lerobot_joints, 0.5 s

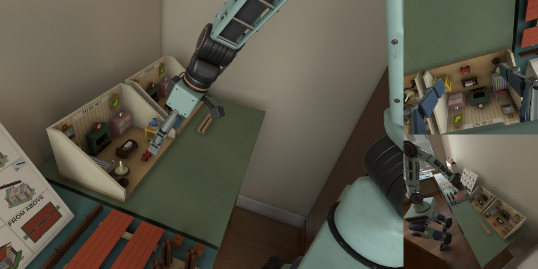R joints -42 23 -45 124 54 29 -65, 515 54 144, 36 14 -92, -36 93 0, 118. Torso joints 320. Base. Camera 103 436 557, 50 -65 -58, -74 -66 10
{"j1.pos": -41.8, "j2.pos": 22.5, "j3.pos": -45.3, "j4.pos": 123.5, "j5.pos": 54.5, "j6.pos": 28.8, "j7.pos": -65.5, "grip.pos": 86, "t1.pos": 320.3, "forward.pos": 0.0, "left.pos": 0.0, "turn_left.pos": 0.0}

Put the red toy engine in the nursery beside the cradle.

{"j1.pos": -36.1, "j2.pos": 18.4, "j3.pos": -38.9, "j4.pos": 130.7, "j5.pos": 65.4, "j6.pos": 21.9, "j7.pos": -79.3, "grip.pos": 100, "t1.pos": 320.3, "forward.pos": -0.1, "left.pos": 0.1, "turn_left.pos": 0.0}
